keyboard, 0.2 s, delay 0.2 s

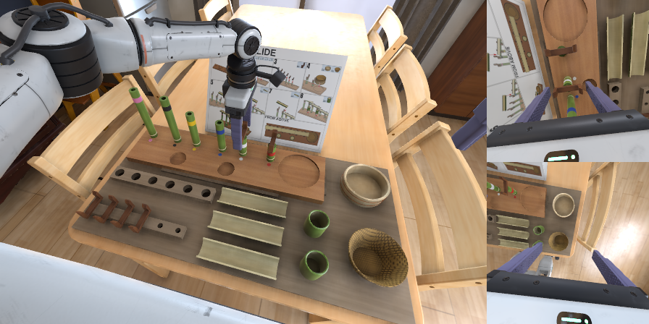R 359 206 184, 0 100 0, 97 0 -24, 128. L -3 448 457, 0 100 0, -26 0 -97, 90. Base. Head 14 52. Camera 1279, 0 79 62, 100 0 0

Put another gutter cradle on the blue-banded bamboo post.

L> a2 r24 s3
